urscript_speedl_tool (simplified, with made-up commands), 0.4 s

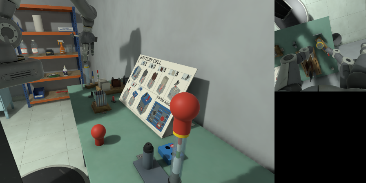R -352 184 1084, -18 98 2, -16 -5 99, 42, tips 0 -36 175, 30 124 157, 0 30 177, -30 123 159. Base. Camera 400, 0 37 93, 100 -1 0

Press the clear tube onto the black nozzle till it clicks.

speedl(in_tool([-0.013, -0.003, 0.087, 0.00, 0.00, 0.00]), a=5)
rq_move(179)
set_thumb([0.000, 0.000, 0.000])
set_index([0.000, 0.000, 0.000])
set_middle([0.000, 0.000, 0.000])
set_ring([0.000, 0.004, -0.004])
set_base([0.000, 0.000, 0.000])
